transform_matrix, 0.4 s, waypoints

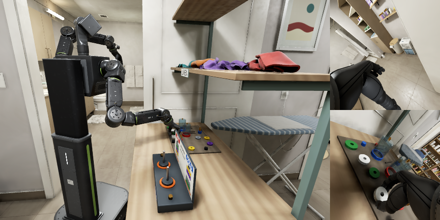R 199 -558 27, 0 0 -100, 74 -67 0, 29, tips 13 18 104, 20 60 105, 5 59 105, -8 34 52, -17 33 48. L 474 32 492, 0 0 -100, -100 0 0, 81, tips 13 10 103, 18 -89 104, 3 -90 105, -11 -90 102, -24 -88 86. Base. Camera -781 -802 493, 92 29 -27, 31 -95 2
right matrix: 0.669 0.744 -0.003 0.199 0.744 -0.669 0.000 -0.558 -0.002 -0.003 -1.000 0.027; gripper: 0.029; thumb: 0.013 0.018 0.104; index: 0.020 0.060 0.105; middle: 0.005 0.059 0.105; ring: -0.008 0.034 0.052; little: -0.017 0.033 0.048
left matrix: 0.002 -1.000 -0.002 0.474 -1.000 -0.002 0.002 0.032 -0.002 0.002 -1.000 0.492; gripper: 0.081; thumb: 0.013 0.010 0.103; index: 0.018 -0.089 0.104; middle: 0.003 -0.090 0.105; ring: -0.011 -0.090 0.102; little: -0.024 -0.088 0.086
base: 0.000 0.000 0.000

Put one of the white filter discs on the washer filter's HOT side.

right matrix: 0.746 0.666 -0.003 0.130 0.666 -0.746 0.000 -0.551 -0.002 -0.002 -1.000 0.065; gripper: 0.014; thumb: 0.015 0.040 0.098; index: 0.019 0.047 0.102; middle: 0.005 0.047 0.101; ring: -0.008 0.034 0.051; little: -0.017 0.033 0.045
left matrix: 0.002 -1.000 -0.002 0.473 -1.000 -0.002 0.002 0.032 -0.002 0.002 -1.000 0.492
